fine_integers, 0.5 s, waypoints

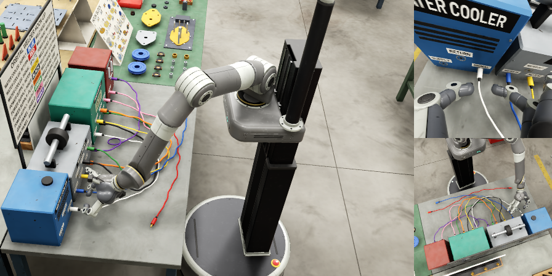R 697 264 89, 69 -16 -71, -7 -99 15, 33, tips 0 -29 158, 30 124 157, 0 27 160, -30 124 157. Base. Camera 464 1417 1490, -13 -73 -67, -99 8 9
69737,26390,8950,27619,-208,11120,3285,0,-2944,15768,3034,12439,15712,0,2671,16003,-3034,12418,15740,0,0,0

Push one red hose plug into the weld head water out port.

62695,26780,9632,27113,3977,14020,3251,0,-2868,15825,3034,12446,15726,0,2666,16032,-3034,12519,15706,6,0,-4
